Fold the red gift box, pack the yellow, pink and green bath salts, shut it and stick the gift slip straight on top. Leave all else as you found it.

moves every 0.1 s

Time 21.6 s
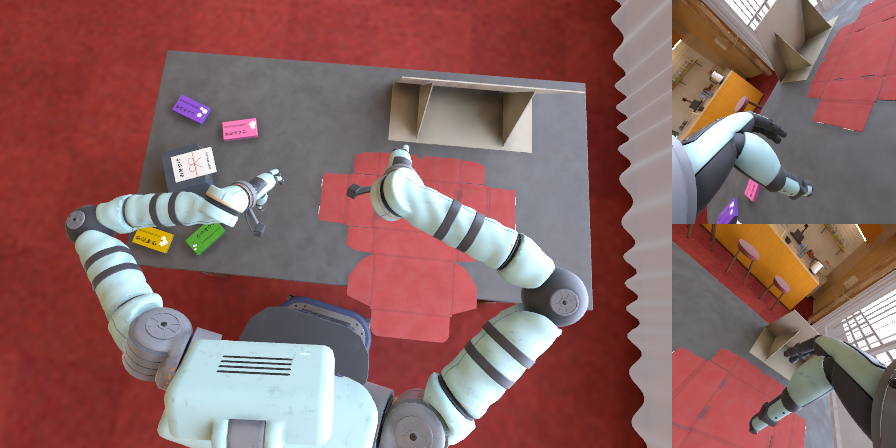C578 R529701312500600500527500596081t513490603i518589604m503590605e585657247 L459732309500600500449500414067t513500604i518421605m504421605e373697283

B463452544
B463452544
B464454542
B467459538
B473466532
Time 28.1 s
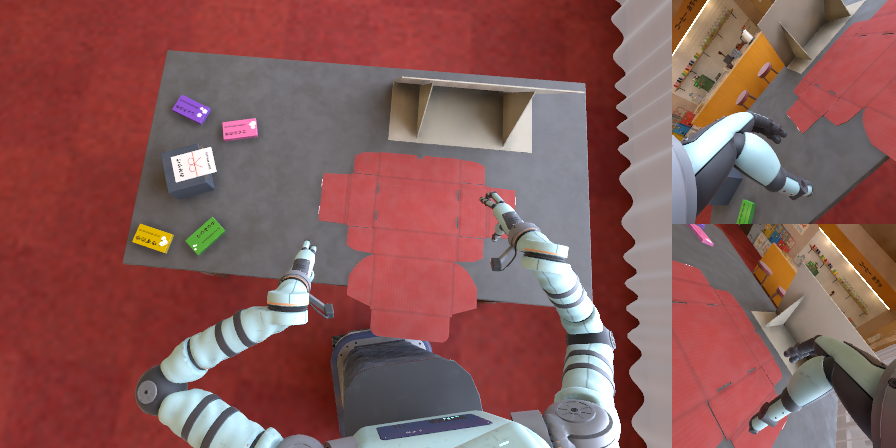C578 R592735298497599513478486597081t513490603i518589604m503590605e643735227 L483732269500600500488500401067t513500604i518421605m504421605e417698206

hold
hold
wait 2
R500497498
hold
hold
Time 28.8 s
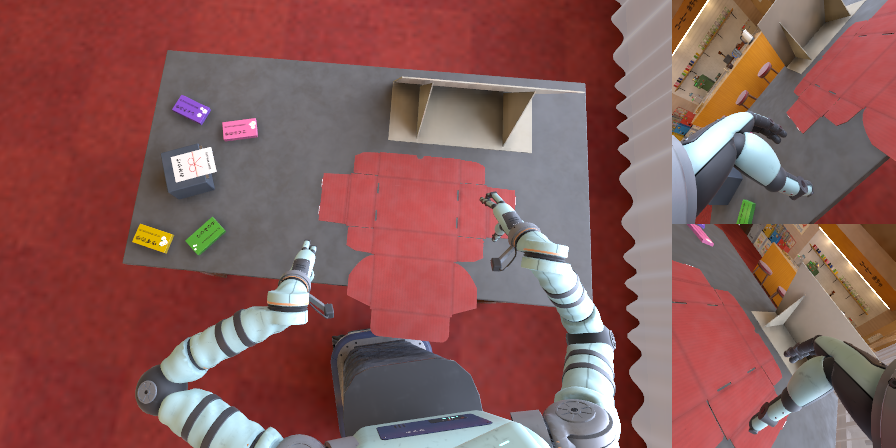C578 R592735298497599513478486596081t513490603i518589604m503590605e643735227 L483732269500600500488500401067t513500604i518421605m504421605e417698206

R507508514503501500500t500501500i500499500m500499500 L507510511503502499500t500498500m500501500
R514519530505503501500t500506501i500494501m500493500 L514521523506505499500t500495500i500504500m500505500
R516523536505504501500t500511501i500488501m500488500 L517525527507506498500t500495500
R516522536506504501500t500515501i500486501m500488500 L517525527508506498500t500495500i500504500m500505500
R516522535506504501500i500489500m500488500 L517525526508506498500t500499500i499500500m499500500
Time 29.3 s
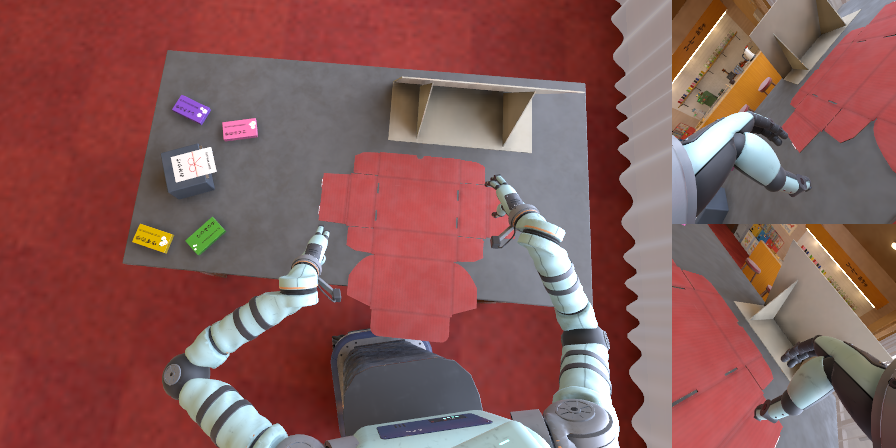C578 R599746315496598521483479596062t513502605i518576606m503578605e641737226 L491744282503599511479511403057t513495604i518425605m504426605e424710210

R516522535506504501500t500510500i500495500m500497500 L517525526508506498500t500489500i500506500m500503500
R516522535506504500500t500501500i500500499m500499500 L516525527508506498500t500498500i500502500m500501500
R516522535506504500500t500505500i500497500m500498500 L516525527508506498500t500492500i500505500m500504500
R515522535507504501500t500499500i500499500 L516525526508506498500t500503500i500500499m500501500
R514522533506503501500 L515524525508505498500i500499500
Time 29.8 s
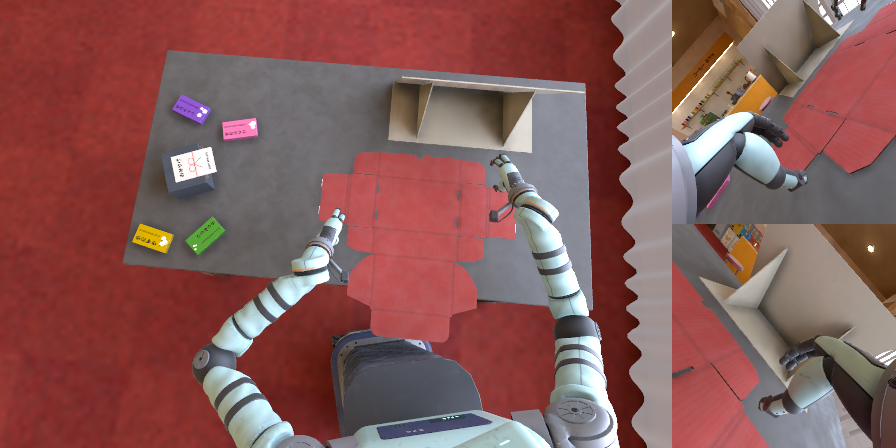C578 R607759335497595531490469595052t513508605i518571605m504573605e637737230 L500758298509597523469525408048t513490605i518429605m503429605e434722214

R512520526505503500500 L512522520506504499500i500499500m500499500
R509517519504503500500 L509519514505503499500
R505514511 L506516507
R502512504 L502514502
R500511500501500500500 L500512500501501500500
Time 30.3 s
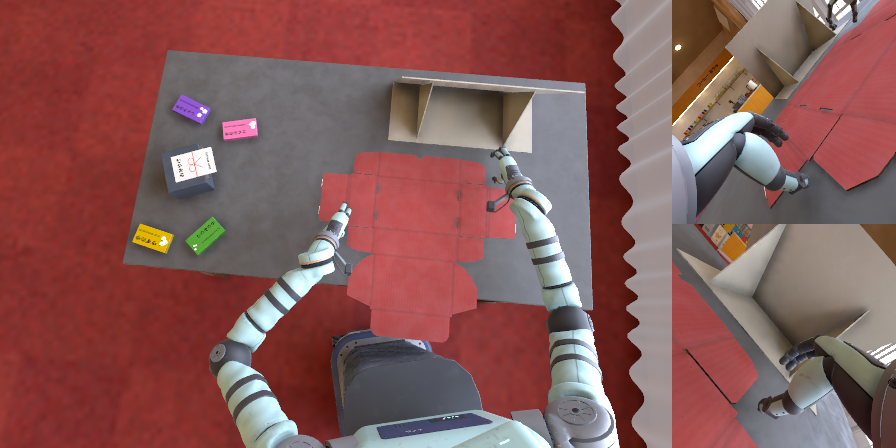C578 R610768343497594535493465593053t513507605i518572605m504572605e633736235 L503769304511595528466530411052t513493605i518428605m503428605e441728215

R500510499 L500509499
R500506499 L500505499
L500504500t500501500
L500504501t500503500
R500504501
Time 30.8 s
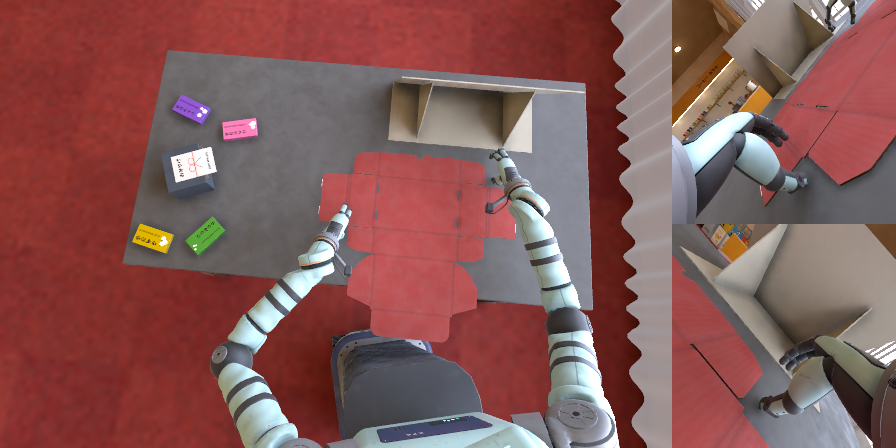C578 R610769343497594535493465593051t513508604i518572605m504572605e632736235 L503770303511595528465530411051t512491604i518428605m503428605e442729215

Rt500497500 Lt501504500
hold
Lt501504500
R497503500498499500500t500496500 L500502502500499500500t501505500
R494501499496499499500 L500500504499499500500
R492501497497498499500t502495500 L503500505
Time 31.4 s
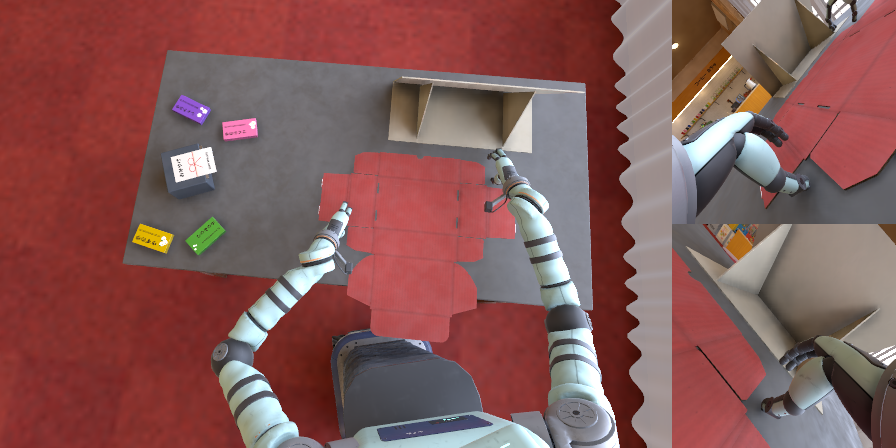C578 R609770342498595531491469595051t510509604i518572605m504572605e632736236 L503770305510596527466529410055t513496604i518428605m503428605e442728216

R491500495499498500500 L506501505t500502501
R491500493499498501500t504494500 L508501505
R492500493 L508501506501501500500t502497501
R496501494500499500500t503495500 L504502506501500500500t503495501
R499501494500499500500t503496500 L499502506t504493501
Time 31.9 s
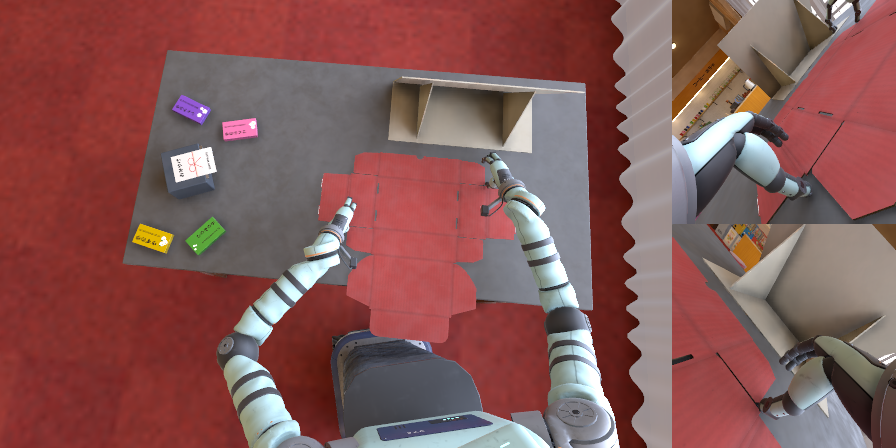C578 R605770339496595530489470595052t512507604i518572605m504572605e632737235 L506769308510596526466528410059t512500604i518428605m503428605e445728220

R500501490500499500500 L496502510501497499500t503492501
R501501485500498500500 L494502515501496499500t502491500
R500500480499497500500 L491502517501496500500t500491500
R498500476499497500500 L490501518501496500500t499492500
R497501477500497500500t500495500 L491501516502496500500t498494500
